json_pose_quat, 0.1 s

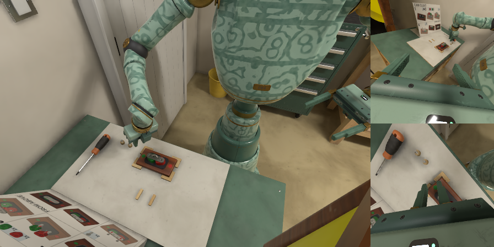R 318 -433 103, -9 -28 -95, -71 69 -14, 24. L 302 143 306, 34 -86 -39, -92 -38 5, 110. Base. Camera 725 -185 709, -65 -11 -75, -15 99 -1
{"right": {"position": [0.318, -0.433, 0.103], "rotation": [0.097, 0.379, -0.913, 0.115], "gripper": 0.024}, "left": {"position": [0.302, 0.143, 0.306], "rotation": [0.322, 0.701, -0.452, 0.448], "gripper": 0.110}, "base": [0.000, 0.000, 0.000]}

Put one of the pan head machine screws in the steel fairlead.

{"right": {"position": [0.300, -0.473, 0.098], "rotation": [0.037, 0.238, -0.969, 0.056]}, "left": {"position": [0.303, 0.143, 0.306]}}
